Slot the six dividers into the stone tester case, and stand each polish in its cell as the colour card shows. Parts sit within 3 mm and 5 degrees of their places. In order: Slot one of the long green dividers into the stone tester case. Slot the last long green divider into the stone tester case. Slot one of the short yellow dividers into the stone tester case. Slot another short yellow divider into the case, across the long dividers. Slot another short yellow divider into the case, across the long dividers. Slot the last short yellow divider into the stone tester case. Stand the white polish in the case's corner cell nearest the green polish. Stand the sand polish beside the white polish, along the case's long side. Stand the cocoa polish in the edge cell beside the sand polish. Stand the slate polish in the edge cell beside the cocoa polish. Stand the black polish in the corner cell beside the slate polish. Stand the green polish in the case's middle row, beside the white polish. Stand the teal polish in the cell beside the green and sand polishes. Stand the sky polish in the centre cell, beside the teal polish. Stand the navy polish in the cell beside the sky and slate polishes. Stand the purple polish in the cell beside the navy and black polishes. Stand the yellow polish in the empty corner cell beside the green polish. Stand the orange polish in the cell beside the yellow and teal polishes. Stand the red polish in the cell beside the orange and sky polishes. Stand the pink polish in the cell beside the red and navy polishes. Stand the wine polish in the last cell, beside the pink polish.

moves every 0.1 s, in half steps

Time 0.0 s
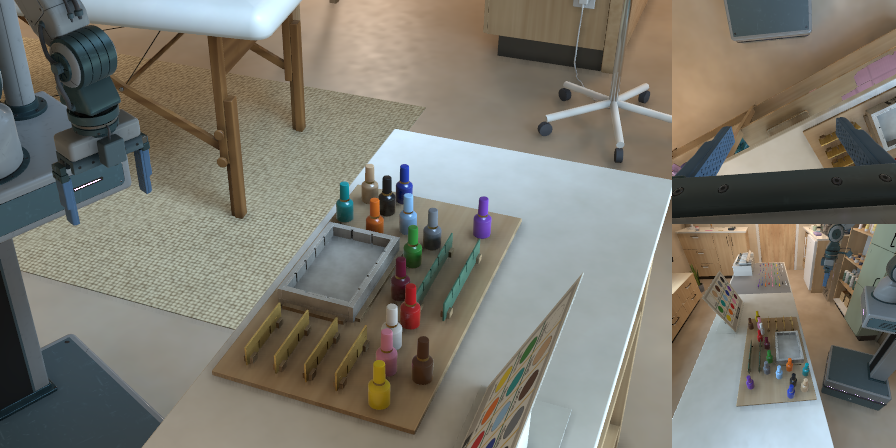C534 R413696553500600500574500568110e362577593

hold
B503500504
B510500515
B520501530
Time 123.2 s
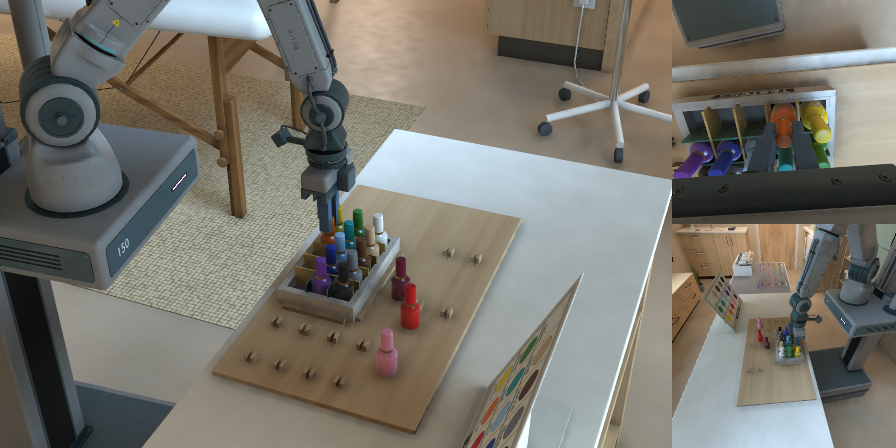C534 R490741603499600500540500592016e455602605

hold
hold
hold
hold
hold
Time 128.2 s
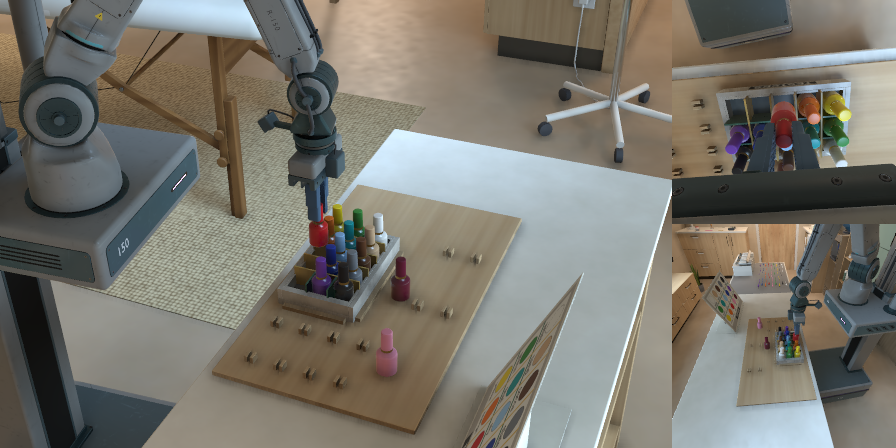C534 R486730594499600500539500592016e445593599

hold
R500500500
hold
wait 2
R500508500
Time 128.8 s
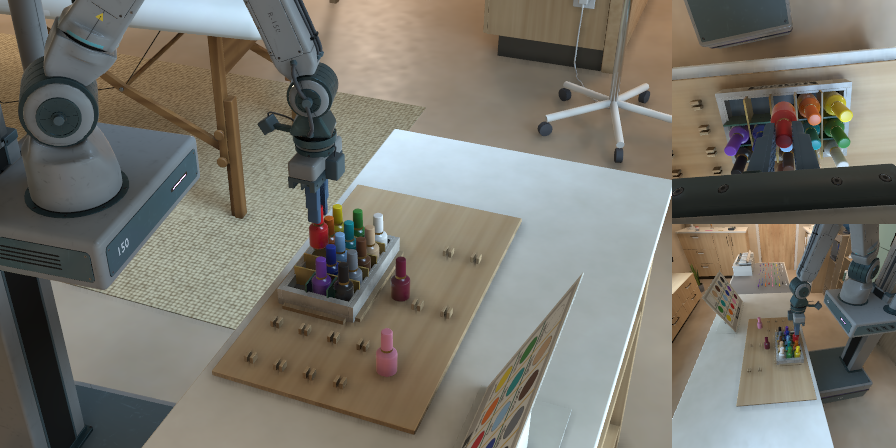C534 R486730594499600500539500592016e446593598

R501520499
R501536499
R500548500
R500544500
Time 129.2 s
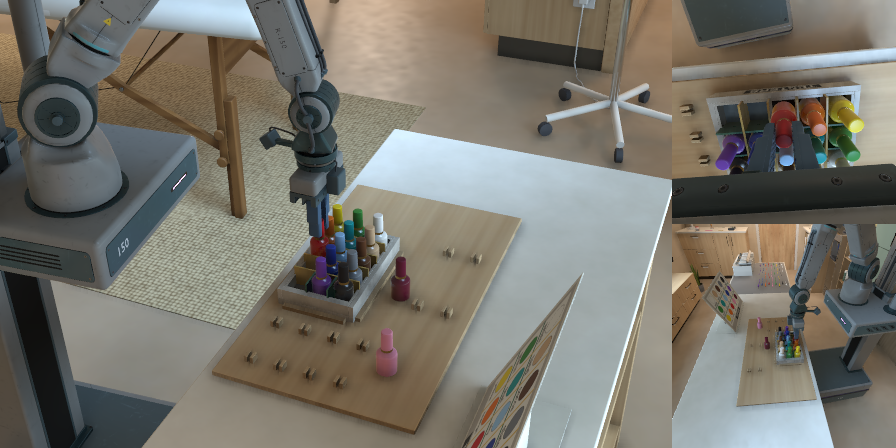C534 R486738594499600500539500592016e451598598

R500532500
R500518500
R500510500500500500510
hold
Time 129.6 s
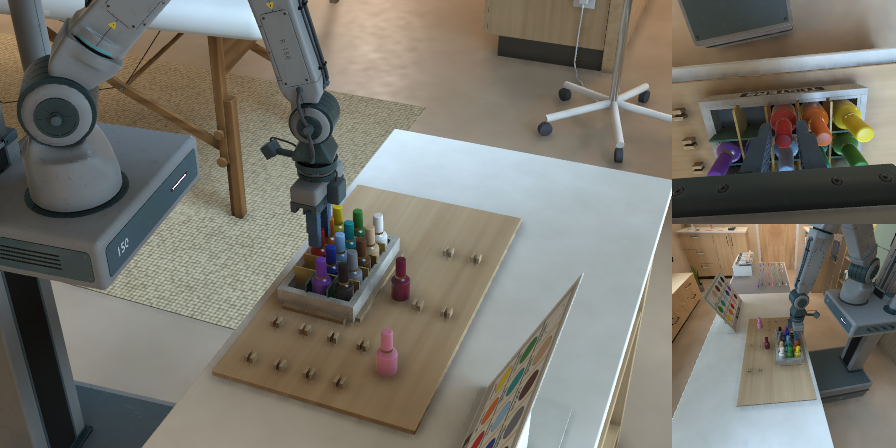C534 R486742594499600500539500592026e455601598

hold
hold
hold
hold
R499482499
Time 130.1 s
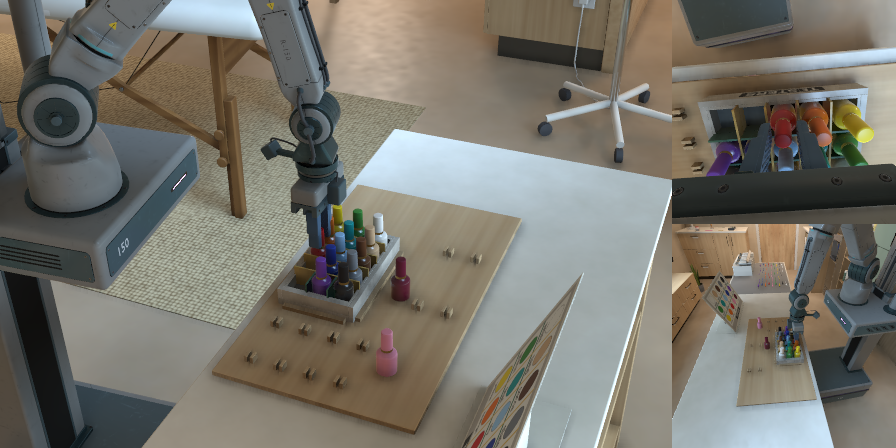C534 R486742594499600500539500592026e455601598

R499462499
R502442493e456464508
R506436480500500500505
R520454448
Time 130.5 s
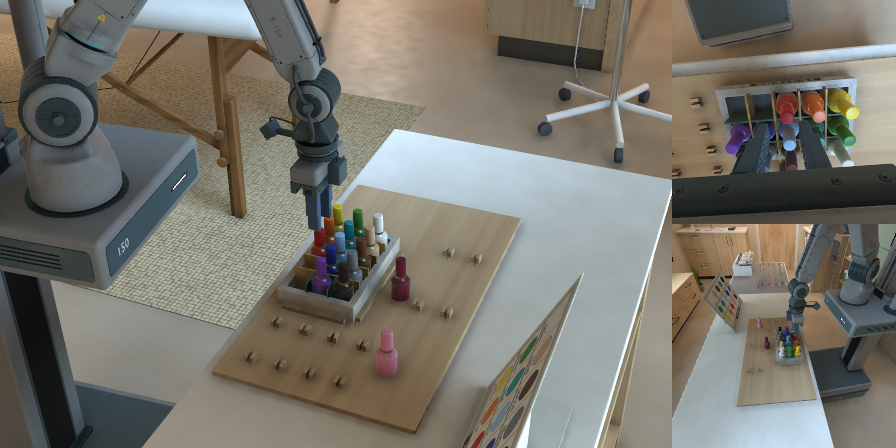C534 R487730592500600500539500592031e447594598

R533480415
R545500390
R547506380
R547508377
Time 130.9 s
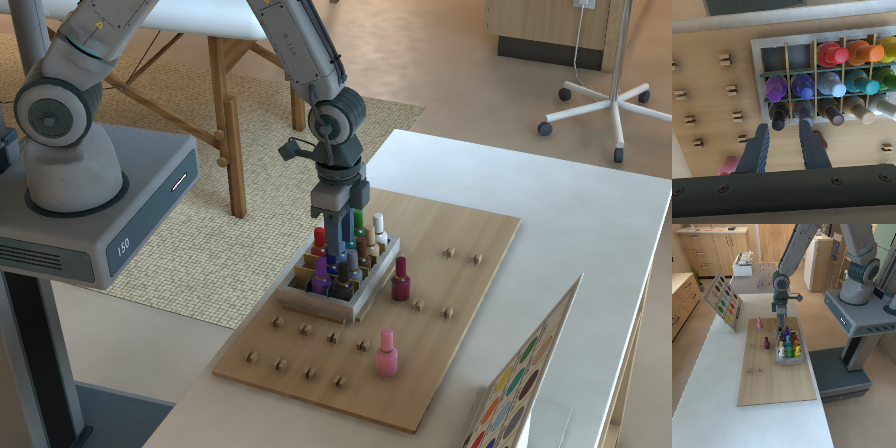C534 R496730569499600500539500592031e451596586

R547508377
R547508377
R546508379499500499500
R543512387
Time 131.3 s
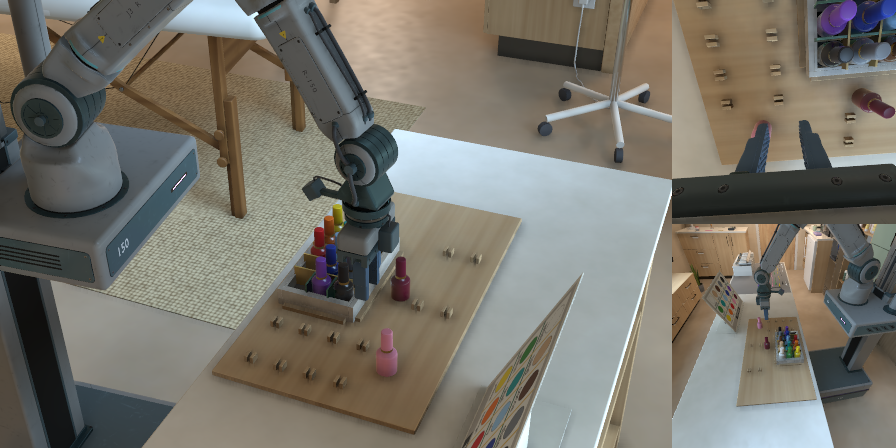C534 R506732543499600500539500592031e457604572

R538516405
R527518434
R516518464
R506512486
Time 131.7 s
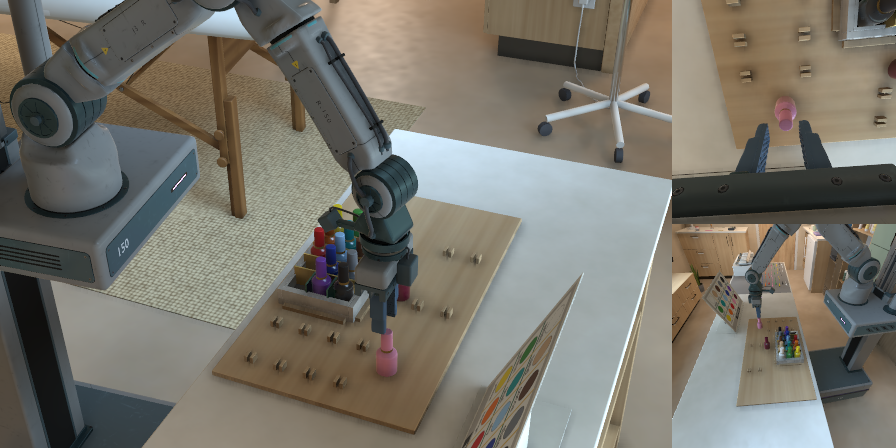C534 R511735531499600500539500592031e461611563

hold
hold
hold
hold
R503516503
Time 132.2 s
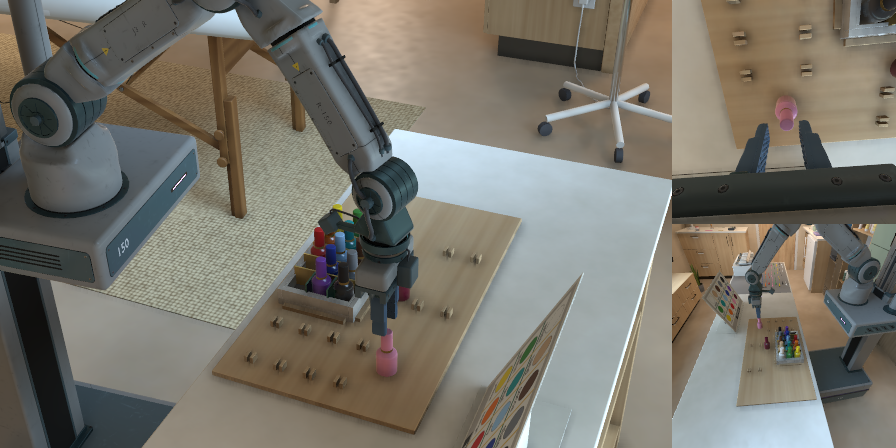C534 R511736531500600500539500592031e462612563

R504532504
R504542502
R500540500
R500528500
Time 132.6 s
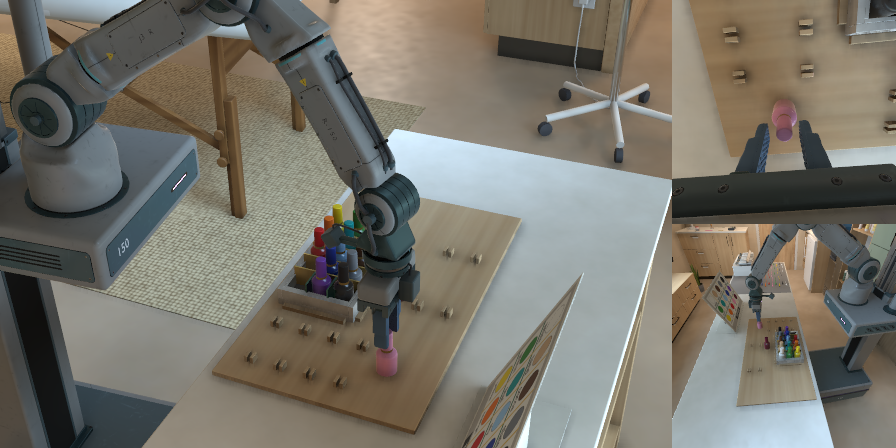C534 R512743531500600500539500592031e465617562

R500514500500500500468
hold
hold
hold
R500498500
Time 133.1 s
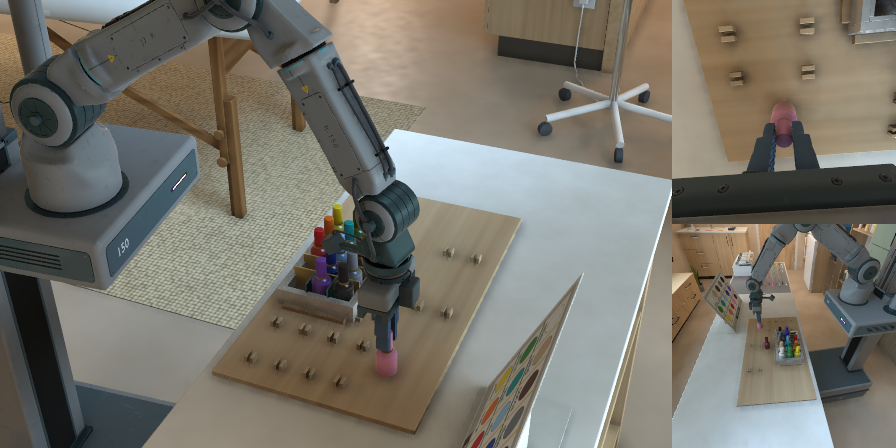C534 R512745532500600500539500592016e465618561

R500486500
R498466504
R492434515
R483410529
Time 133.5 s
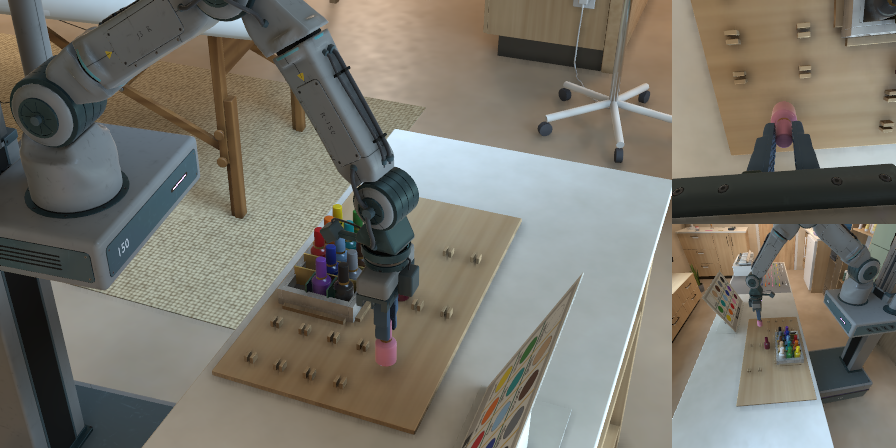C534 R512738533500600500539500592016e463613563

R471408554
R459422576
R450444593
R444462601
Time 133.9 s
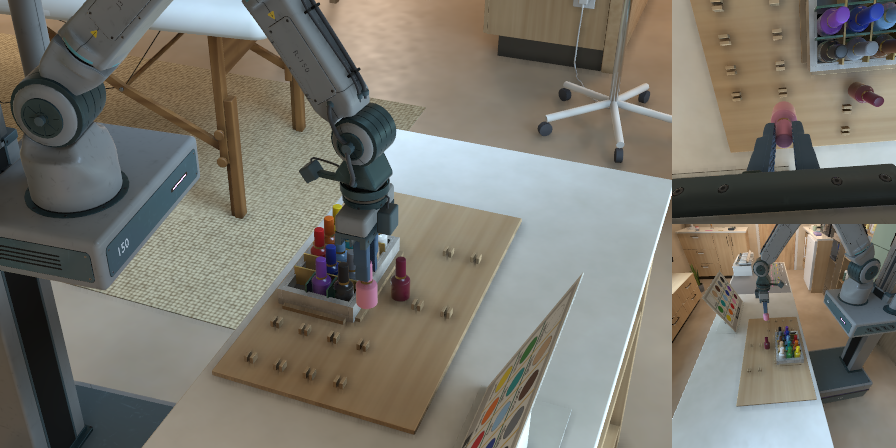C534 R504721547500600500539500592016e451598574

R441474607
R441478610
R442480608
R444484604
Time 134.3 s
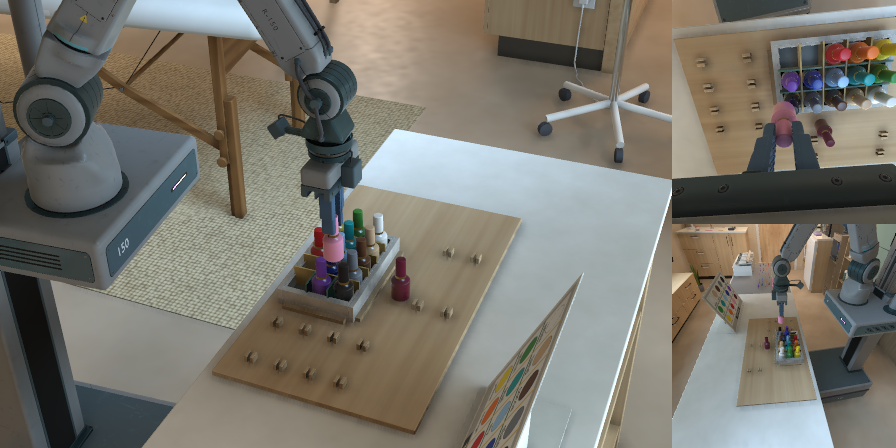C534 R491716570500600500539500592016e439588586

R450500590501500501500
R460522572
R476550544
R488568522
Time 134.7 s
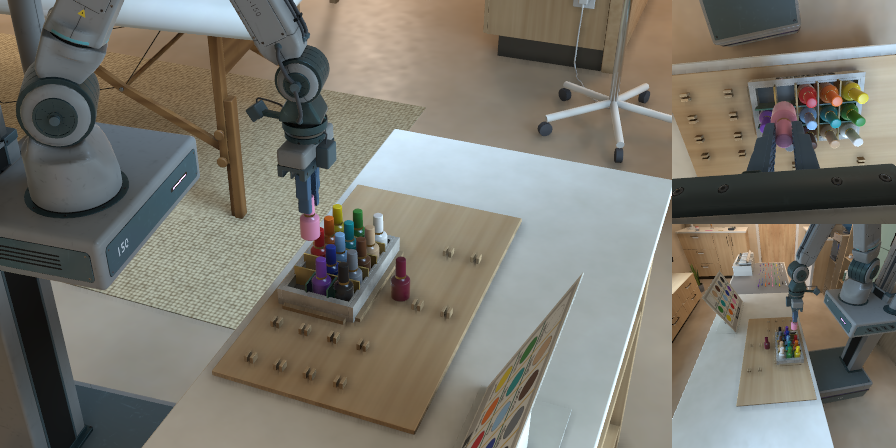C534 R482721585500600500539500592016e437587592

R497562506
R500540500
R500518500
hold
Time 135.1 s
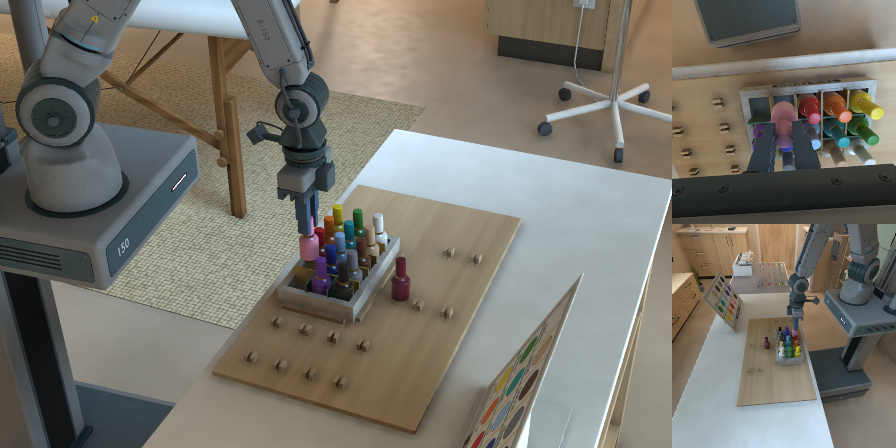C534 R482730586499600500539500592016e445592592

hold
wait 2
R501510499
R501520499
R501538499
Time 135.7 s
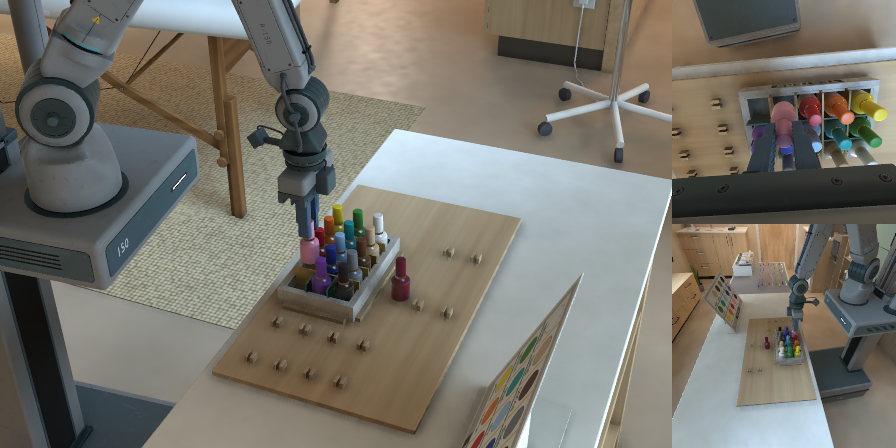C534 R482732585499600500540500592016e447593592

R500546500
R499544499
R500532500
R500518500
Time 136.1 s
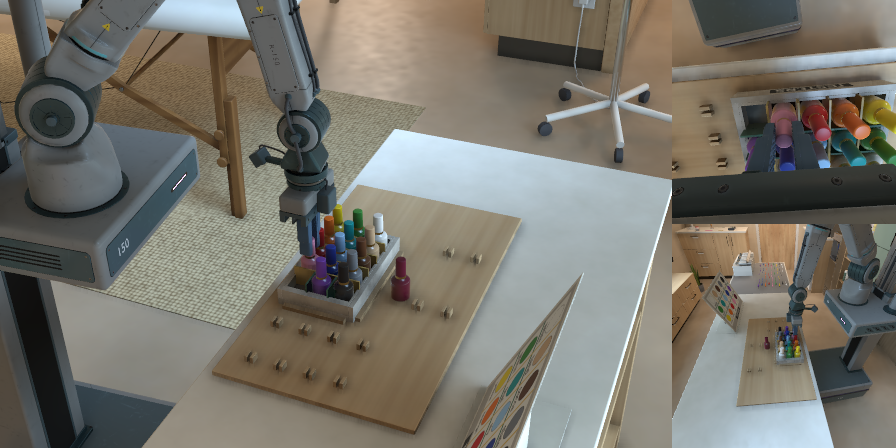C534 R482741585499600500540500592016e454599590

R500510500500500500510
hold
hold
hold
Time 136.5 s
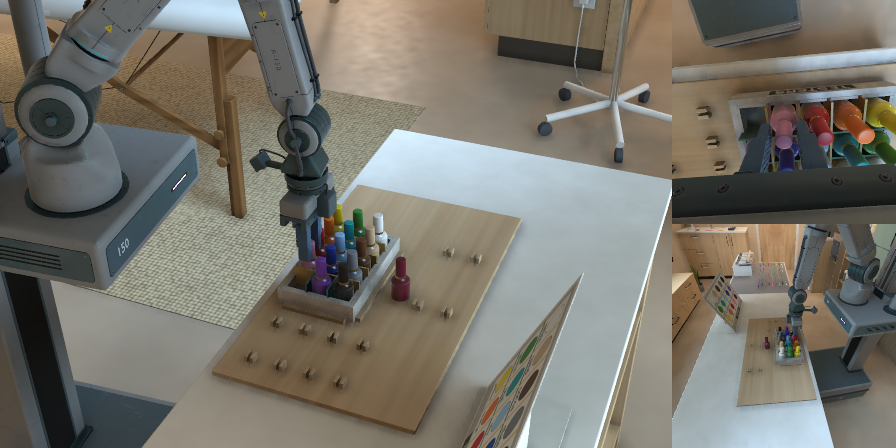C534 R482742585499600500539500592026e455600590

hold
hold
R500482500
R501462499
R507442499e457464515
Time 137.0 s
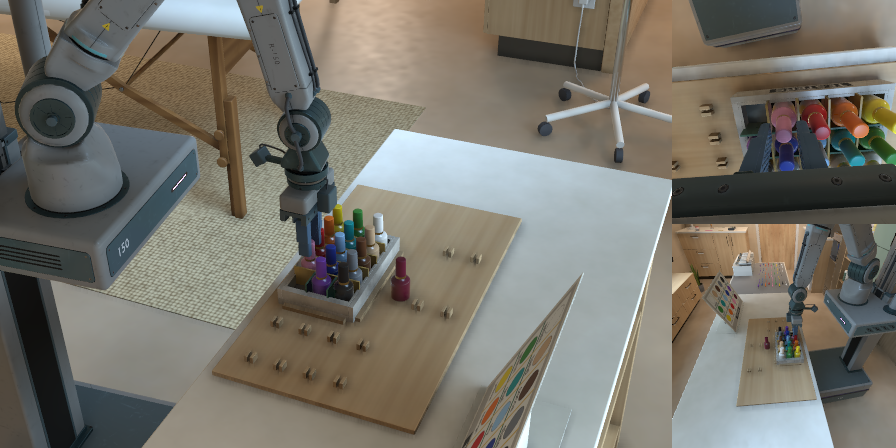C534 R482738585499600500540500592026e452597591

R517436495500500500505e455466517
R550456489
R583484481
R610504474500500500500
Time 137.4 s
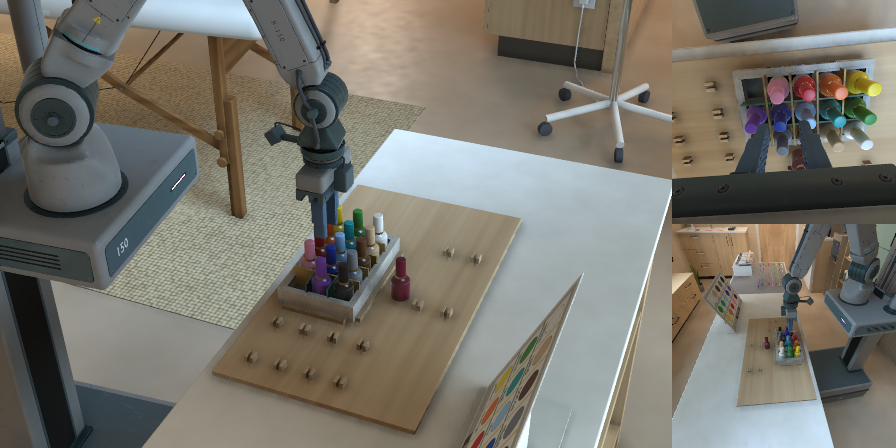C534 R492729583499600500540500592031e449595592

R619512472
R611516473
R596520477
R566520483
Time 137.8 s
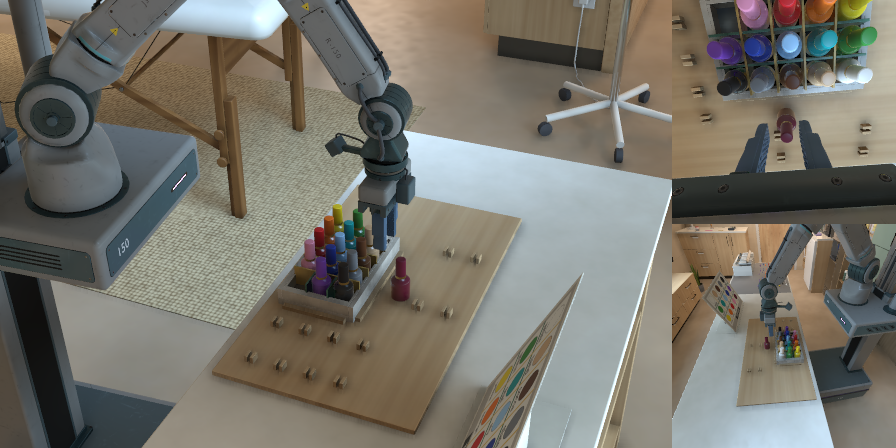C534 R515733578499600500540500592031e461606590

R536520491
R514512498
hold
hold
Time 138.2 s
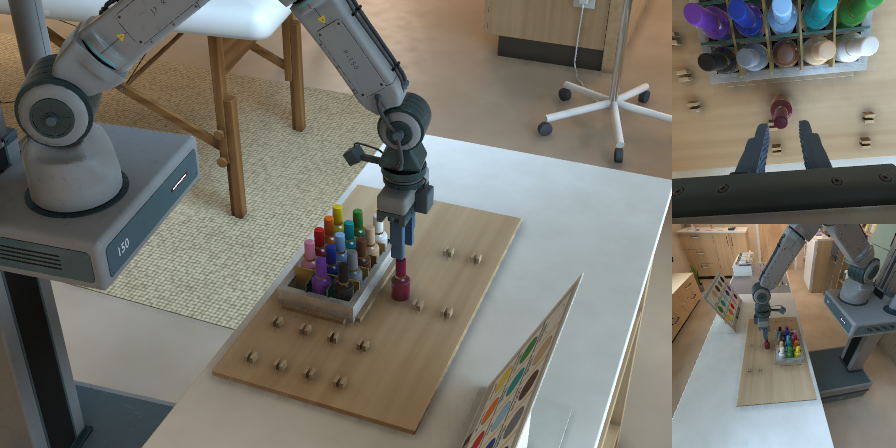C534 R520735577499600500540500592031e464610590

R500500500
hold
R497506497
R495514494
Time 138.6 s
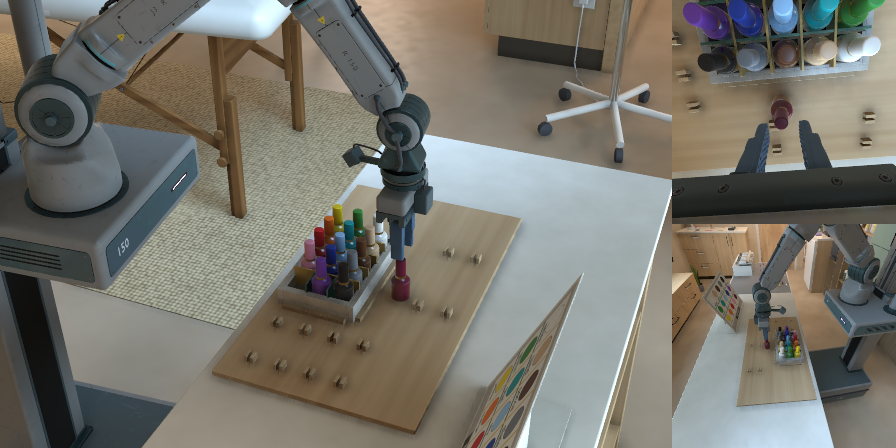C534 R520736577500600500540500592031e464610590

R496528496
R497536500
R499534501
R500524500
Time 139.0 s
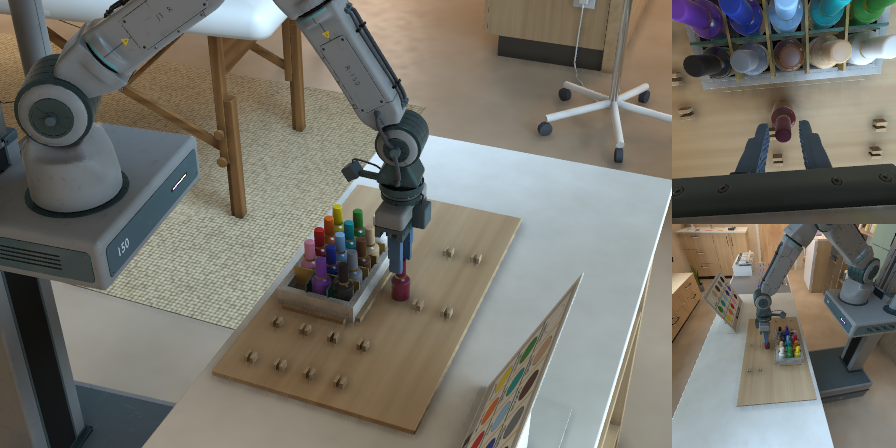C534 R519743577500600500540500592031e467614589

R499516499
R500510500499500499468
R500506500
hold
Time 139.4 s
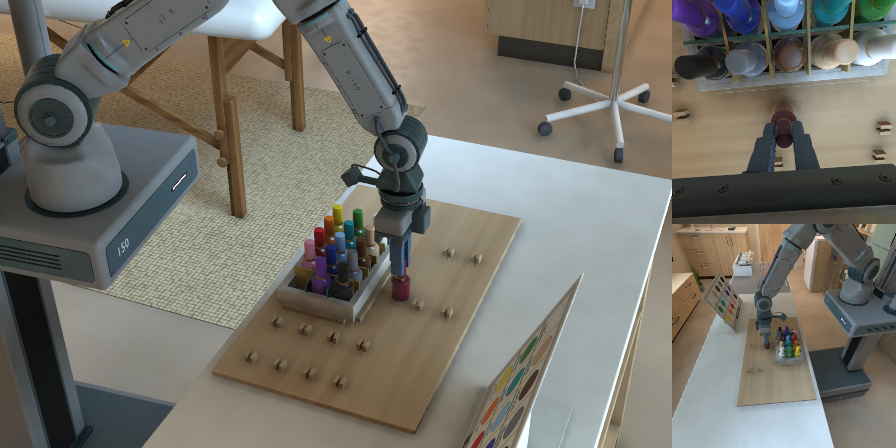C534 R519745577500600500540500592017e468615589

hold
R499498499
R499486499
R499466499
R493434501
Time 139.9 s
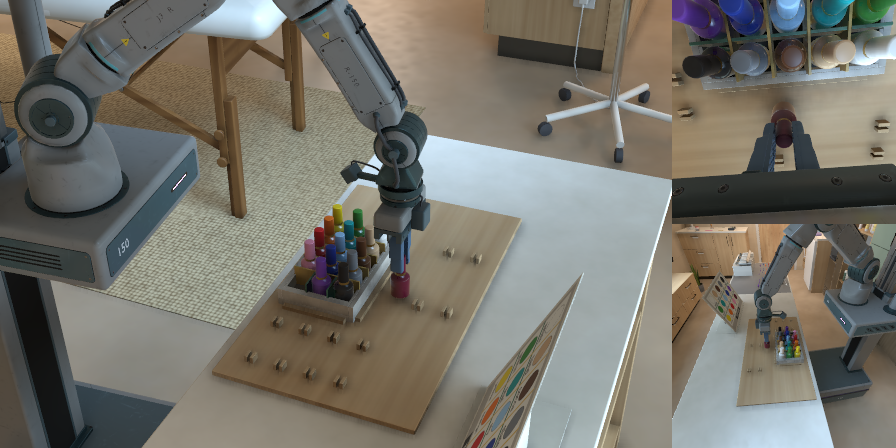C534 R519742576500600500540500592016e467613589

R484408501
R463394501
R441400501501500501500
R415426502
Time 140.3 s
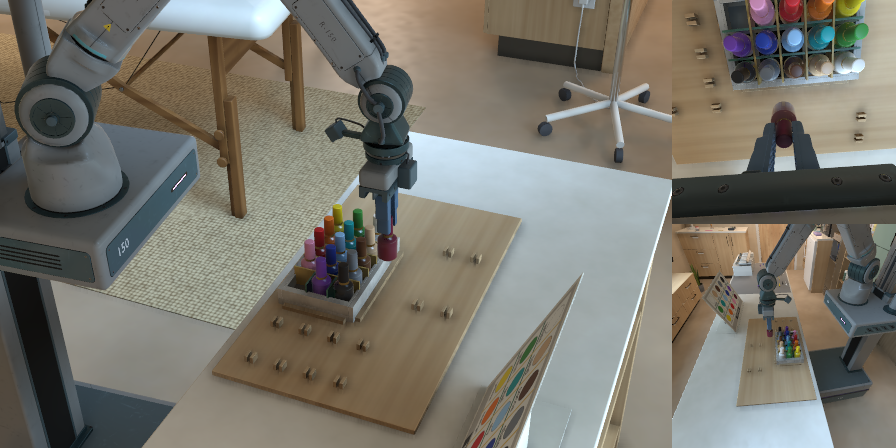C534 R512722576501600500540500592016e453598590

R395454502
R385478503
R384494501
R400512500
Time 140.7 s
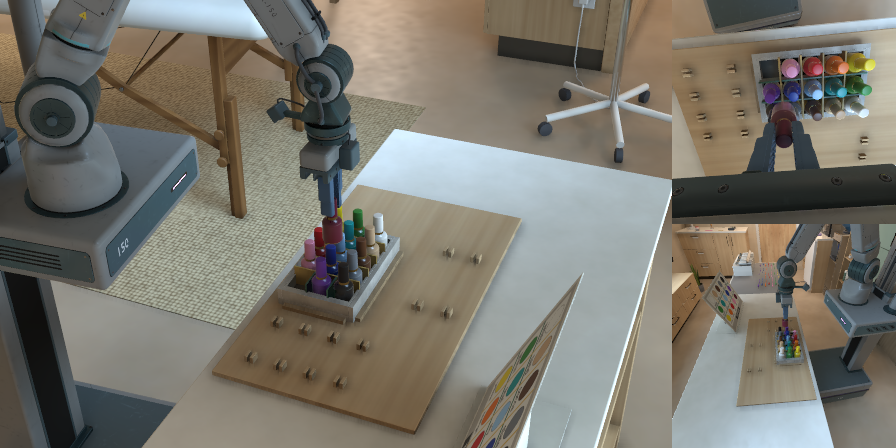C534 R489715577501600500539500592016e437587589

R422528501
R457552501
R484566501
R497560500
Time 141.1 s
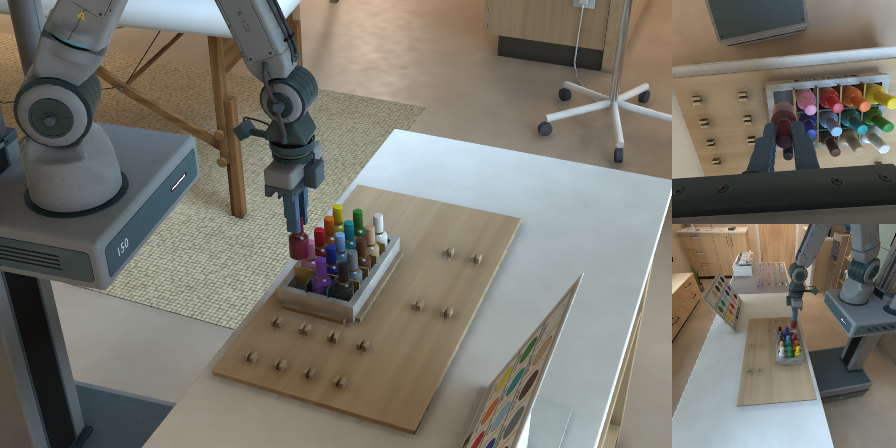C534 R478725577500600500539500592016e439588588

R500538500
R500516500
R500506500
hold
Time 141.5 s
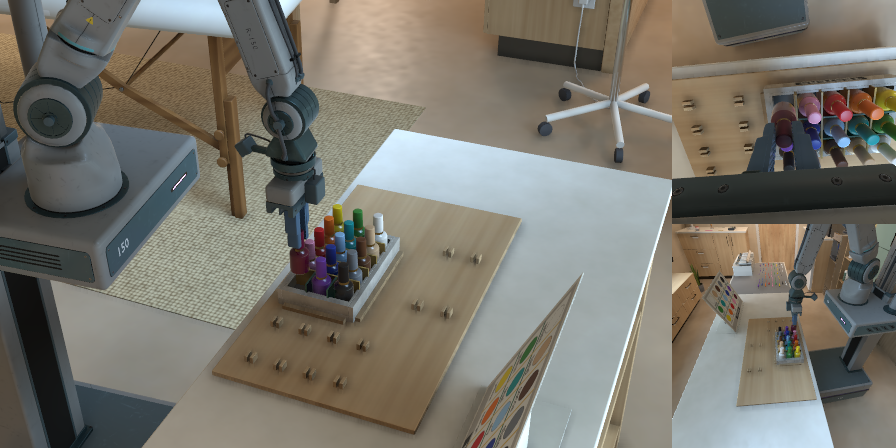C534 R478730577500600500539500592016e444591587

hold
hold
R500508500
R500520500
R501536499
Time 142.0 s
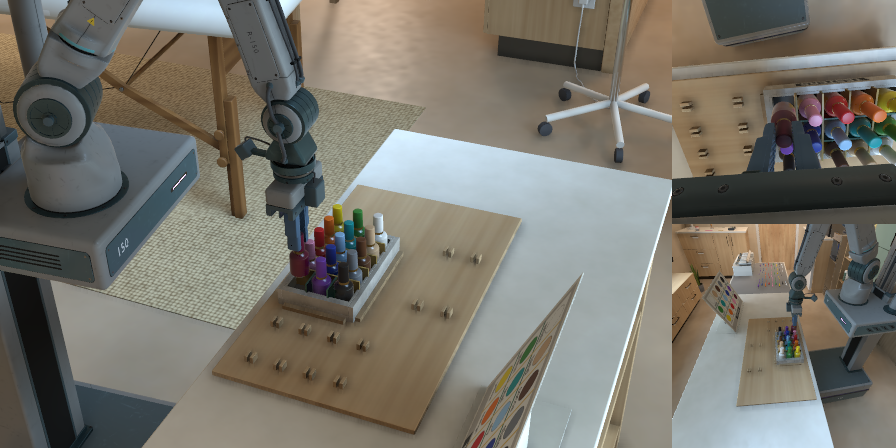C534 R478732577500600500539500592016e445592586

R503546500
R500544500
R500532500
R500518500
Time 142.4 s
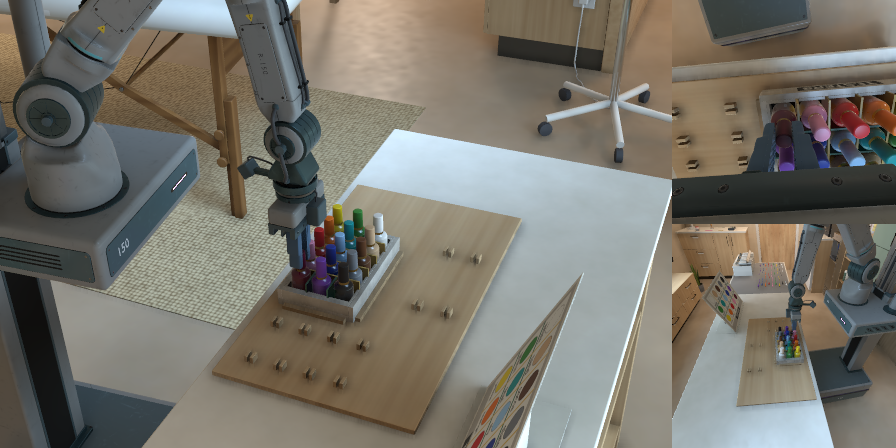C534 R478741577500600500539500592016e453598584

R500510500500500500510
hold
hold
hold
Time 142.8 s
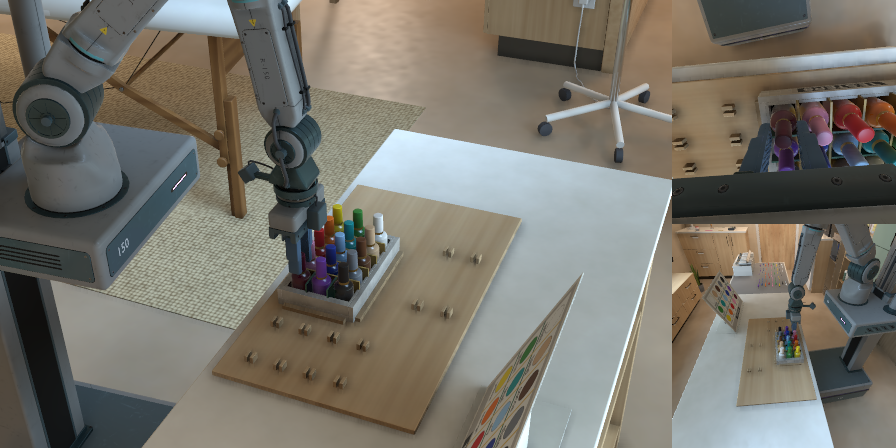C534 R478742577500600500539500592026e454599584

hold
hold
R500480500
R500458500
R499430501
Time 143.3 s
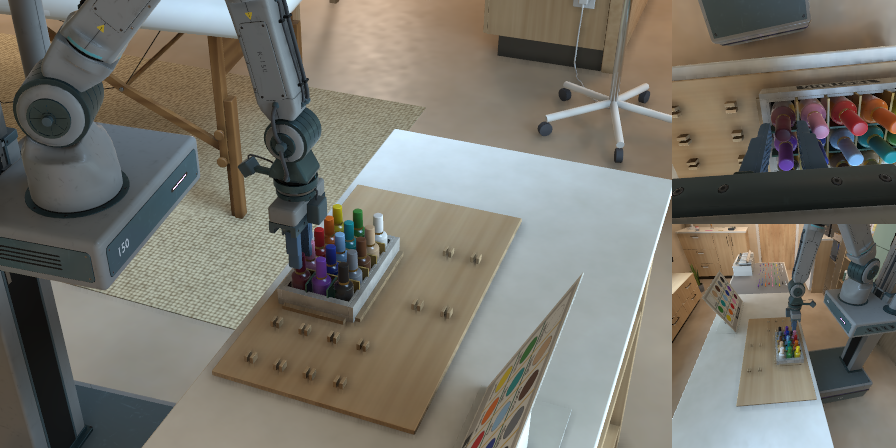C534 R478738577500600500539500592026e450596585

R497410500500500500523
R499400499
R500404500
R501426501
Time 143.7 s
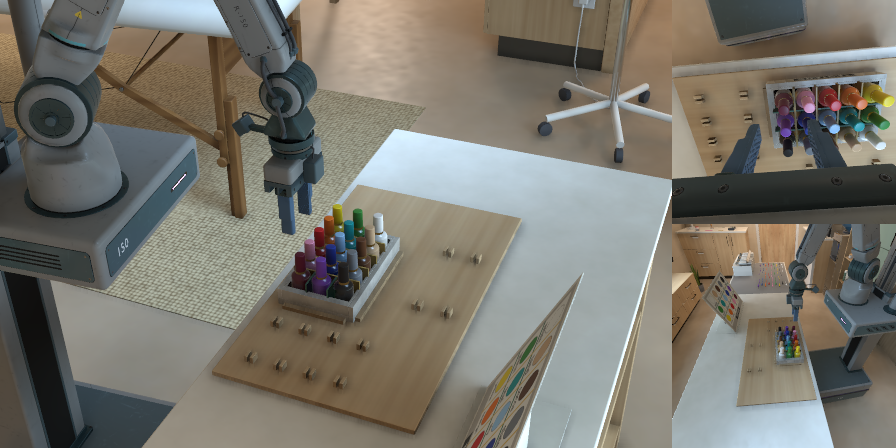C534 R478718577500600500539500592049e433585588

R500452500
R500478497
hold
hold
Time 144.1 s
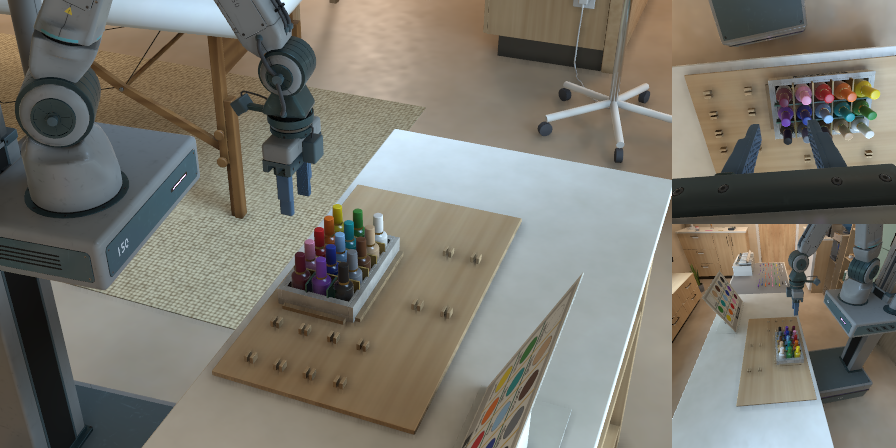C534 R478712577500600500539500592049e427582589

hold
hold
hold
hold
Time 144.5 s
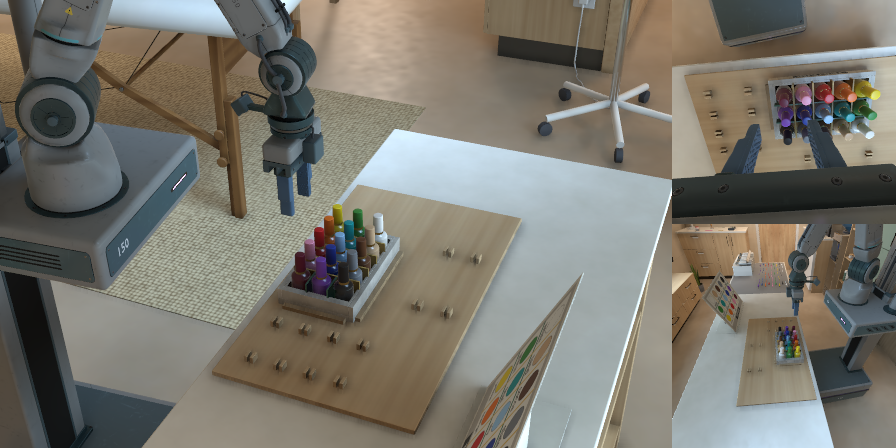C534 R478712577500600500539500592049e428582589

hold
hold
hold
hold
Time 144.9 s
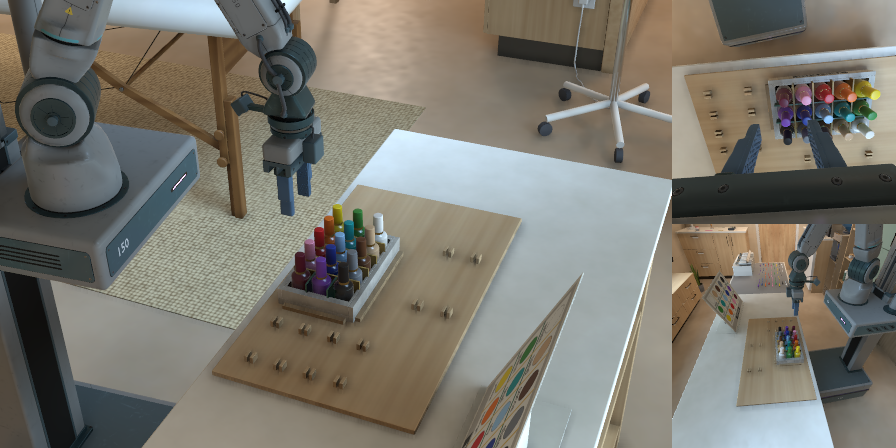C534 R478712577500600500539500592049e428582589

done
